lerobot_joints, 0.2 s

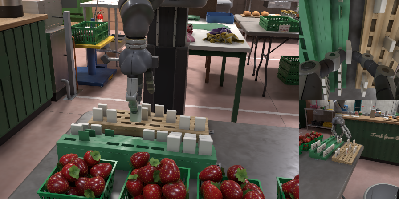R joints -38 73 -50 97 58 59 116, 614 12 138, 0 0 -100, -100 -3 0, 8, tips 0 -18 176, 30 113 166, 0 14 179, -30 116 165. Torso joints 924. Base. Camera 1423 217 500, -91 -18 -38, -20 98 2
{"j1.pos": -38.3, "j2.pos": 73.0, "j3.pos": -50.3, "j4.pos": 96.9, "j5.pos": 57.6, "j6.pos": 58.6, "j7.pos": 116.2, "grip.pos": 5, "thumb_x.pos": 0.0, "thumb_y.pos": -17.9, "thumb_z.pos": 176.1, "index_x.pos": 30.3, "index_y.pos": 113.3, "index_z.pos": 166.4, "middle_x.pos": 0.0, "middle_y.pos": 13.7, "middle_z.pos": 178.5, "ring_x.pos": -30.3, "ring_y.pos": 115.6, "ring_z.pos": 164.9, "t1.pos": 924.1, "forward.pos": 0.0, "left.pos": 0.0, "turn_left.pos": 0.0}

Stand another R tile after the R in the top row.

{"j1.pos": -38.5, "j2.pos": 75.6, "j3.pos": -51.5, "j4.pos": 88.2, "j5.pos": 53.5, "j6.pos": 62.5, "j7.pos": 123.0, "grip.pos": 0, "thumb_x.pos": 0.0, "thumb_y.pos": -14.6, "thumb_z.pos": 175.1, "index_x.pos": 30.3, "index_y.pos": 114.0, "index_z.pos": 165.9, "middle_x.pos": 0.0, "middle_y.pos": 8.4, "middle_z.pos": 177.1, "ring_x.pos": -30.3, "ring_y.pos": 117.8, "ring_z.pos": 163.4, "t1.pos": 924.1, "forward.pos": -0.2, "left.pos": 0.0, "turn_left.pos": 0.0}
